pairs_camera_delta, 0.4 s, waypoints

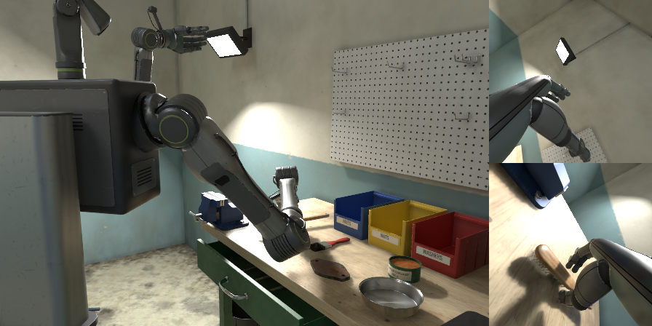R 194 219 1460, 46 83 32, -35 -16 92, 49, tips 18 22 148, 28 89 149, 8 89 149, -12 48 78, -25 46 71. L -157 -506 1417, 97 -17 15, 17 16 -97, 114, tips 18 13 147, 25 -124 148, 5 -124 149, -15 -125 145, -33 -123 122. Camera 672, -1 -98 -18

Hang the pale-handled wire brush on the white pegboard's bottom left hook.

R: position x=+0 y=+9 z=+2 rotation rx=+0.1 ry=+0.0 rz=-0.1 grip=-13 thumb thumb_x=+0 thumb_y=+7 thumb_z=+0 index index_x=+0 index_y=-7 index_z=+0 middle middle_x=+0 middle_y=-7 middle_z=+0 ring ring_x=+0 ring_y=+0 ring_z=+0 little little_x=+0 little_y=+0 little_z=+0 | L: position x=+0 y=+0 z=+0 rotation rx=+0.1 ry=+0.0 rz=-0.1
